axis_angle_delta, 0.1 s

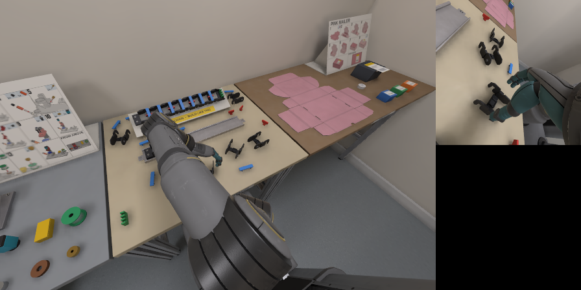R 281 31 913, 0 1 -100, -44 -90 -1, 70, tips 13 -2 105, 17 81 105, 4 80 105. Base. Head -27 52. Camera 6 124 1375, 55 -29 -78, -46 -89 0

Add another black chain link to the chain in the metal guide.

position: 0.0 0.0 -0.5; rotation: 0.09 0.86 0.50 0.2; gripper: 7.0; index: 0.0 0.0 0.0; middle: 0.0 0.0 0.0
base: 0.0 0.0 0.0
